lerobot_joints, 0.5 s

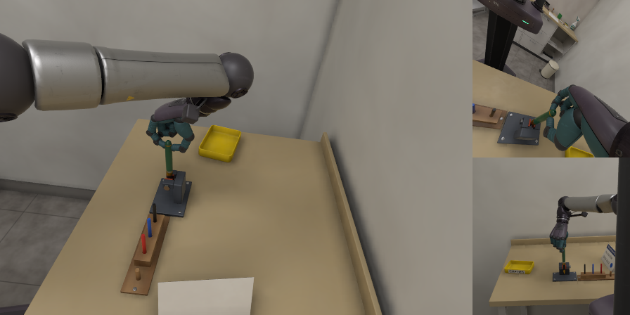R joints 12 69 55 48 -17 101 -122, 586 135 145, -3 4 -100, -84 54 5, 3, tips 17 33 107, 19 58 109, 6 45 62, -10 43 56, -22 42 51. Torso joints 728. Camera 566 -447 582, 23 76 -61, 97 -20 12
{"j1.pos": 12.3, "j2.pos": 69.5, "j3.pos": 54.8, "j4.pos": 47.6, "j5.pos": -16.9, "j6.pos": 101.3, "j7.pos": -121.7, "grip.pos": 3, "thumb_x.pos": 17.3, "thumb_y.pos": 33.3, "thumb_z.pos": 106.6, "index_x.pos": 19.2, "index_y.pos": 57.7, "index_z.pos": 108.7, "middle_x.pos": 6.2, "middle_y.pos": 45.3, "middle_z.pos": 62.4, "ring_x.pos": -10.0, "ring_y.pos": 43.3, "ring_z.pos": 55.7, "little_x.pos": -21.9, "little_y.pos": 41.7, "little_z.pos": 50.7, "t1.pos": 728.0}

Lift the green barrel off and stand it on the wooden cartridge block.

{"j1.pos": 3.7, "j2.pos": 71.2, "j3.pos": 49.0, "j4.pos": 38.5, "j5.pos": -21.5, "j6.pos": 114.7, "j7.pos": -140.5, "grip.pos": 0, "thumb_x.pos": 19.4, "thumb_y.pos": 44.5, "thumb_z.pos": 99.7, "index_x.pos": 21.4, "index_y.pos": 43.6, "index_z.pos": 99.7, "middle_x.pos": 6.2, "middle_y.pos": 44.9, "middle_z.pos": 62.6, "ring_x.pos": -10.3, "ring_y.pos": 42.7, "ring_z.pos": 56.0, "little_x.pos": -21.4, "little_y.pos": 41.3, "little_z.pos": 51.0, "t1.pos": 727.3}
